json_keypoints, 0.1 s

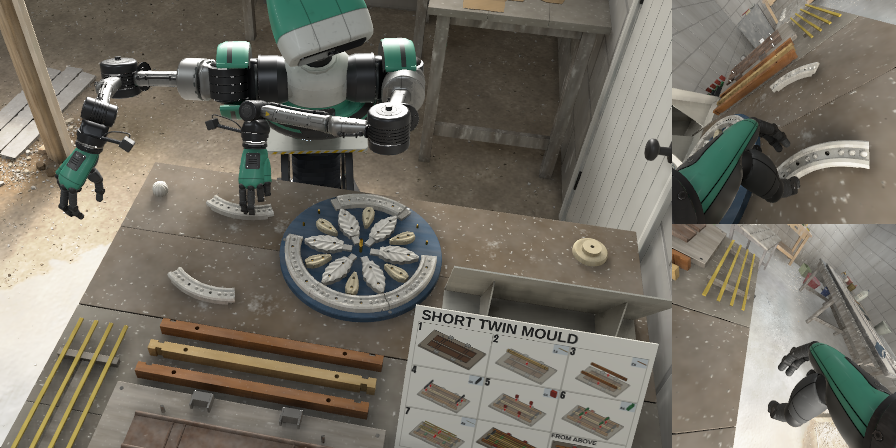R 400 -535 123, -1 0 -100, 77 -64 -1, 46, tips 15 16 124, 24 77 125, 6 77 125, -9 40 66, -21 39 59. L 330 -173 50, 0 0 -100, -100 6 0, 46, tips 15 -16 124, 24 -77 126, 6 -78 126, -10 -40 66, -22 -39 60. Base. Camera 1579 -47 1309, -68 5 -73, 5 100 1
{"right": {"points": [400.7, -535.3, 242.7, 373.9, -514.1, 123.0, 425.3, -556.4, 122.5], "thumb": [15.1, 15.9, 124.2], "index": [23.9, 77.4, 125.4], "middle": [6.2, 77.4, 125.4], "ring": [-9.5, 40.4, 65.7], "little": [-21.3, 39.1, 59.4]}, "left": {"points": [329.8, -172.9, 169.7, 296.5, -171.2, 49.8, 362.6, -175.4, 49.7], "thumb": [15.0, -16.2, 124.3], "index": [23.9, -77.0, 125.9], "middle": [6.3, -77.7, 125.6], "ring": [-10.3, -40.4, 66.4], "little": [-21.7, -38.7, 59.8]}, "base": [0.0, 0.0, 0.000]}

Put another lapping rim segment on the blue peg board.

{"right": {"points": [400.6, -535.4, 242.7, 373.7, -514.1, 123.0, 425.3, -556.5, 122.5], "thumb": [15.2, 15.8, 124.2], "middle": [6.2, 77.5, 125.3], "ring": [-9.5, 40.4, 65.8], "little": [-20.9, 38.9, 58.8]}, "left": {"points": [330.2, -171.7, 164.4, 296.9, -170.0, 44.4, 363.2, -174.2, 44.3], "thumb": [14.9, -16.0, 124.3], "index": [24.0, -77.1, 125.9], "middle": [6.5, -77.0, 125.3], "ring": [-10.3, -40.5, 66.5], "little": [-21.4, -38.7, 59.8]}}
